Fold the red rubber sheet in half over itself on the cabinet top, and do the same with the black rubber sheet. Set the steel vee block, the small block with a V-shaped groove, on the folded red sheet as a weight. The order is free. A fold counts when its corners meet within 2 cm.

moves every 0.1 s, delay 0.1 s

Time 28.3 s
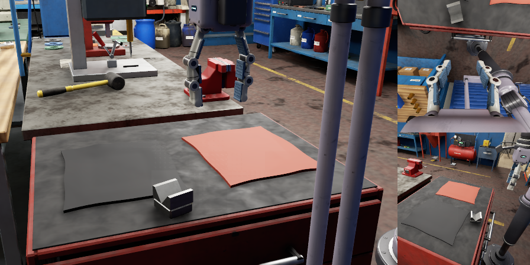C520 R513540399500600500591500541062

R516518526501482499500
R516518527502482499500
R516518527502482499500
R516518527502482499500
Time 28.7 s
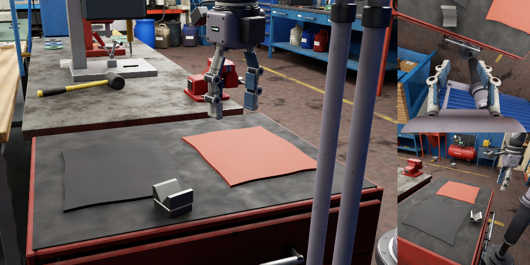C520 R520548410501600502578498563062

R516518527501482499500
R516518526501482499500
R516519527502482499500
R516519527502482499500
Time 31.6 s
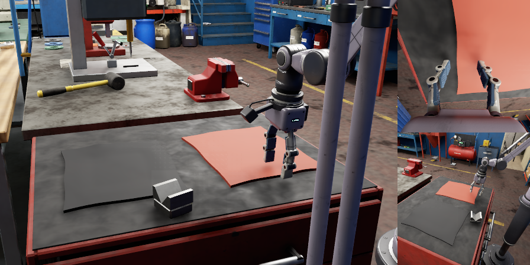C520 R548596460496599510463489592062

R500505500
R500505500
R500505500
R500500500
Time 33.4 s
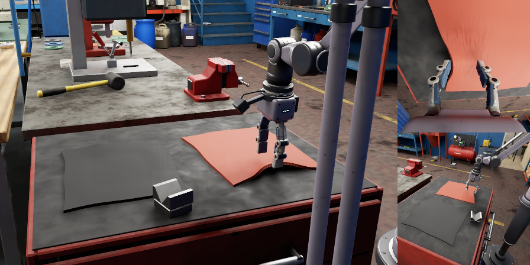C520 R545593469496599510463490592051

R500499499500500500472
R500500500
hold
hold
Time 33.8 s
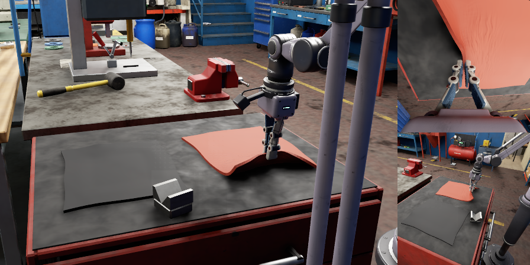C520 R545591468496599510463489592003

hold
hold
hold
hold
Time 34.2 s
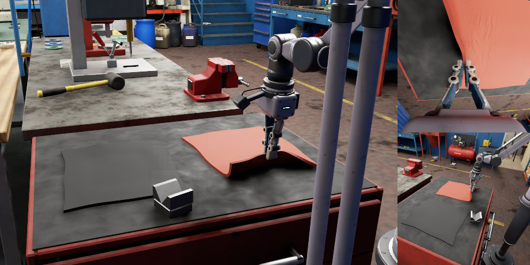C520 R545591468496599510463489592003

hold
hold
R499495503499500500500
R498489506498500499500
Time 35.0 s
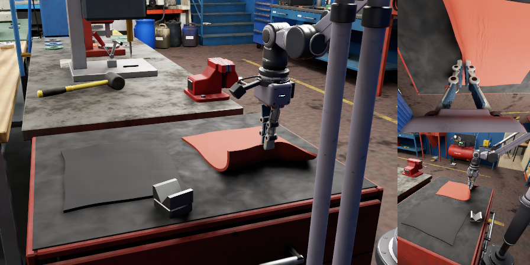C520 R543586472498600504462496593003

R493497518489500495500
R494499514491500496500
R496500508495500498500
hold
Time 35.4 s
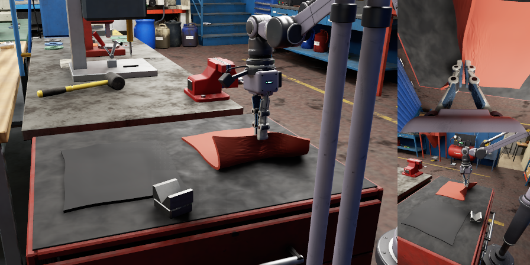C520 R540584480505599489462512592003

hold
hold
hold
R500500500499500500500
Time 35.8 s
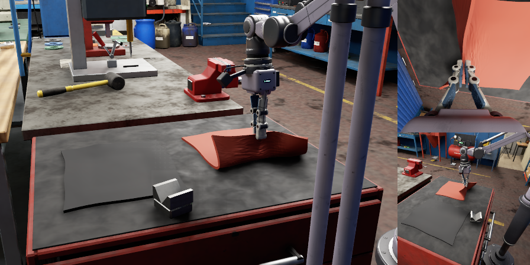C520 R540584480505599488462513592003

hold
hold
hold
hold
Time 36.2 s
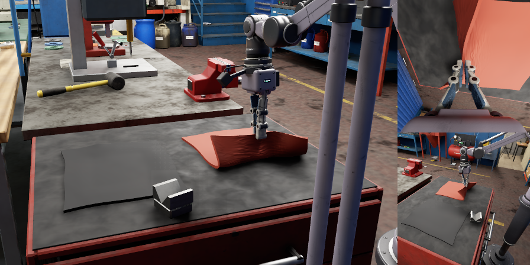C520 R540584480505599487462514592003

hold
hold
hold
hold
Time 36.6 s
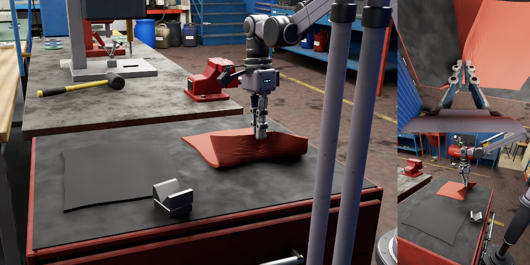C520 R540584480505599487462514592003

hold
hold
hold
hold
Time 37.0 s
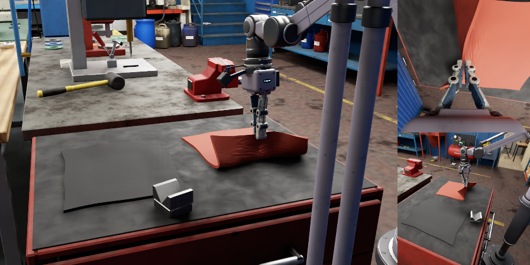C520 R540584480505599487462514592003

hold
hold
hold
R498498505498499499500
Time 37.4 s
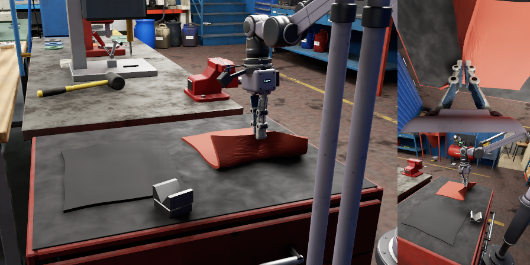C520 R540584480505599487462514592003

R495497511495497499500
R493497515494492499500
R492497517494488500500
R491497518495487501500
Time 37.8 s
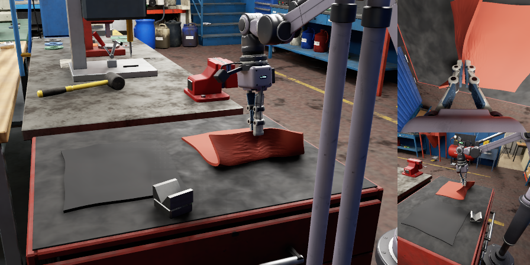C520 R538583483506598483459518590003

R491498519496487501500
R493499517497489501500
R494499514498491502500
R497500508499494501500
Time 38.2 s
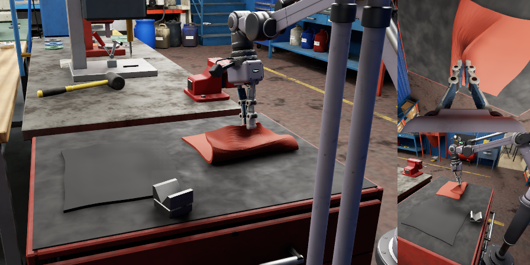C520 R534582492509597478442524578003

hold
hold
hold
hold
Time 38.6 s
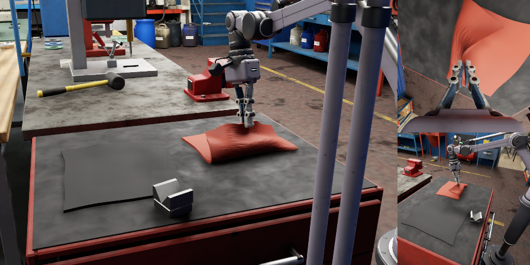C520 R534582494510597477438524575003

hold
hold
hold
hold
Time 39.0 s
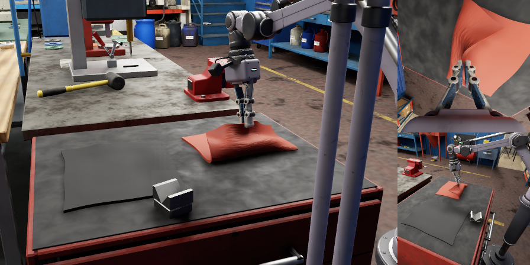C520 R534582494510597477438524575003

R497502507504500502500
R495504514509502504500
R493506520512504504500
R491507524513507504500
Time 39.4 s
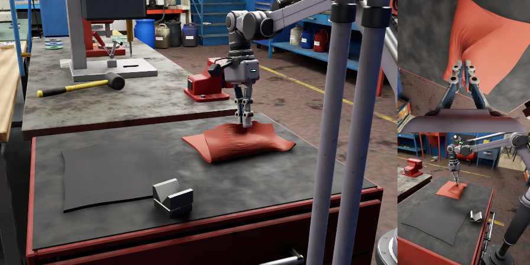C520 R533583496508598481438520576003

R490507527513509505500
R490508529513509505500
R490507527511508504500
R491506523508508504500
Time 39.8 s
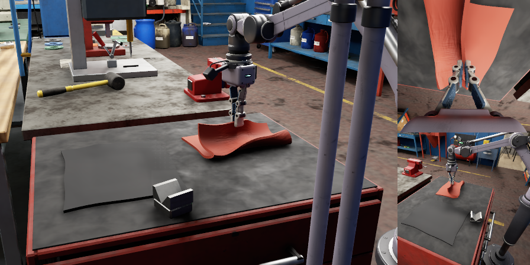C520 R528586508500600501448499585003

R493504519506506503500
R495503515505505502500
R497502508
R499501502501501501500
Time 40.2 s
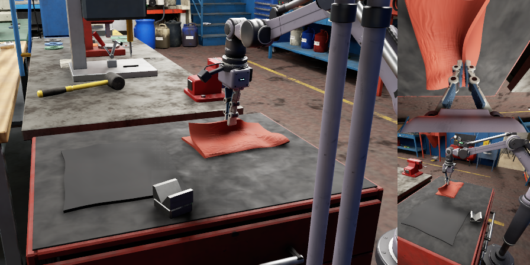C520 R525588516496599509455490589003

hold
hold
hold
hold
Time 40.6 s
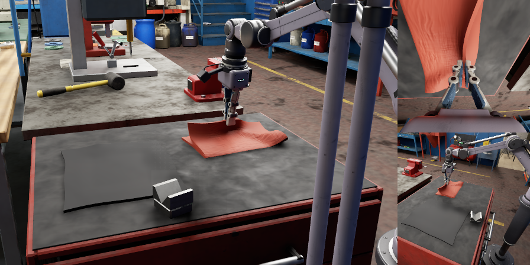C520 R525588517495599511457488589003

hold
hold
hold
R500500500500500500527
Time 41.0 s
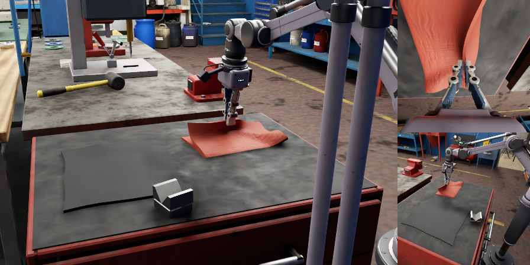C520 R525588517495599511457488589003

hold
hold
hold
R500500500500501500540
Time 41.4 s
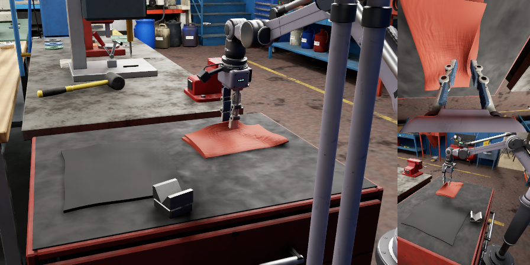C520 R525588517495599511457488589030

R499493500500500500540
R499483498500500500540
R496476490500499500524
R493475480
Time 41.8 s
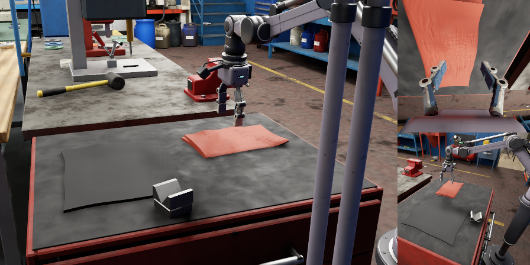C520 R525585517495599511457488590081

R489481468499498499500
R486488458498497499500
R484494453498497499500
R484498451499497499500
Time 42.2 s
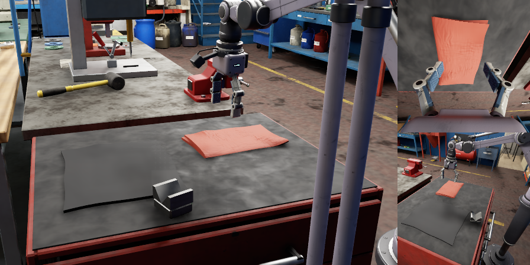C520 R520577504496599509454490588088

R484500450498497499500
R484500451498497499500
R483500452498497500500
R483500452498497500500
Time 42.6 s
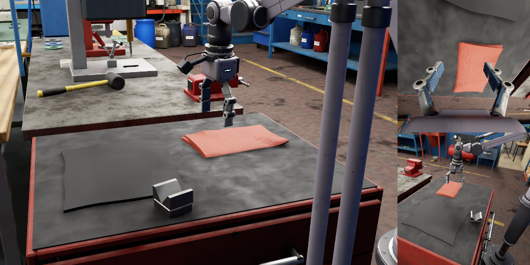C520 R514576483497600508451492587088

R483500451498497499500
R484500451498497499500
R484500451498497499500
R483500451497497499500
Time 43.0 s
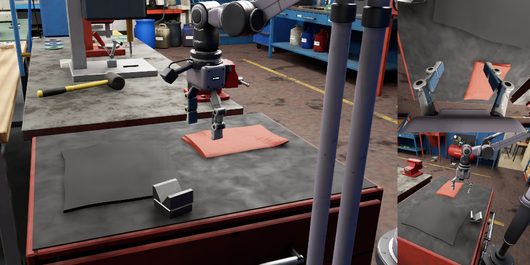C520 R507576462498600506447494584088

R483500452497497499500
R484500452498497500500
R484501452498497500500
R484503454498497499500
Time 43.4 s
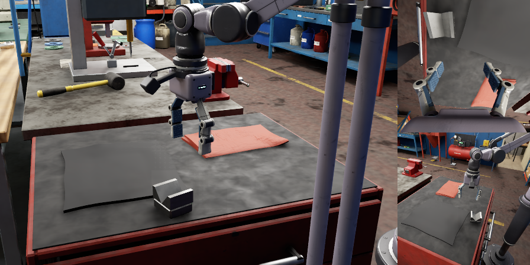C520 R500576440499600503443497582088

R487508461
R490513470498498500500
R494516481
R497516491
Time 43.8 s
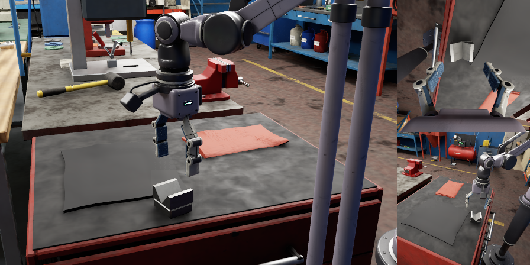C520 R494580423500600501440499580088

R499511497
hold
hold
hold
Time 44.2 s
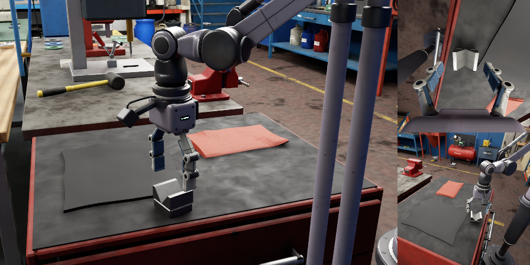C520 R494584421500600500440500580088

R500507502
R501515503500501500500
R501520502
R500521501
R500518501
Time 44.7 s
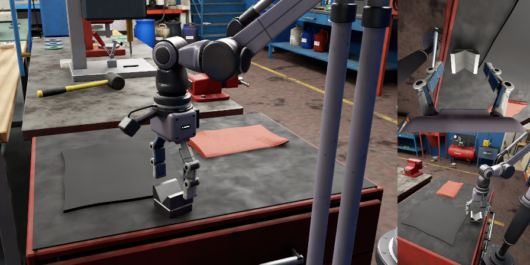C520 R494590422500600500440500580088

R500514501
R500508500
hold
hold
